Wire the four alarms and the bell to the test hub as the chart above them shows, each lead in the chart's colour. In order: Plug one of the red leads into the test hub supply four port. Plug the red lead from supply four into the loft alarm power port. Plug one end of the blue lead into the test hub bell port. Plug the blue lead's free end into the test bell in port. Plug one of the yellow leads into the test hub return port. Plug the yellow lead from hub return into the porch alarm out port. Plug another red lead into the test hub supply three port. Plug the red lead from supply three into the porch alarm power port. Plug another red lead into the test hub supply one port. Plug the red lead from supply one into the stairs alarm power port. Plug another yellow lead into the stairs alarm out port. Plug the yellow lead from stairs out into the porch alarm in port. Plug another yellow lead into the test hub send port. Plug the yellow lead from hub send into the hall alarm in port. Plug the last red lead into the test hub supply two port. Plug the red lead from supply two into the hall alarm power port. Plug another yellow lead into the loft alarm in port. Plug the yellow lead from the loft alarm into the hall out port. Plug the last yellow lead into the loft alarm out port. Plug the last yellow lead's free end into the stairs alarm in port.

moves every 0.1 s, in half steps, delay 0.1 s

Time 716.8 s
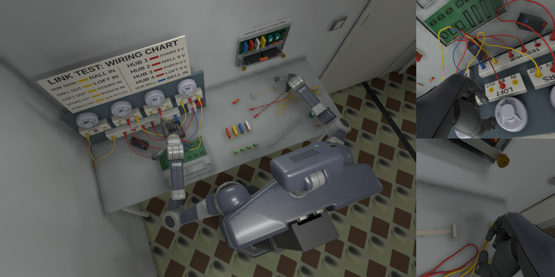C570 R613847462500600499533501594010t518529606i518564608m506543574r490540566l478539559e647795371 L439789376454500589477403488016t515475625i515431625m506456574r490460566l478461560e458801265

R522556511502512501500
R507546503
R501528498
R500514496
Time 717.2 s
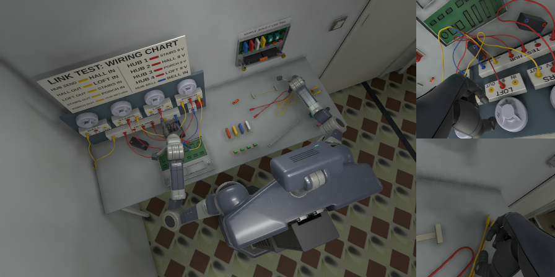C570 R618858466499600499541501591010t518529606i518564608m506543574r490540566l478539559e643798371 L439789376454500589477403488016t515475625i515431625m506456574r490460566l478461560e458801265

hold
hold
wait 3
R498496499
hold
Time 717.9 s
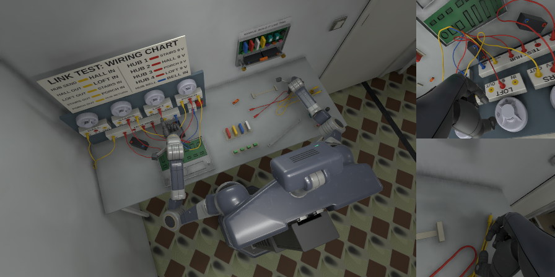C570 R618859465500600500540500591010t518529606i518564608m506543574r490540566l478539559e643798370 L439789376454500589477403488016t515475625i515431625m506456574r490460566l478461560e458801265

R500498500
hold
hold
R498508499
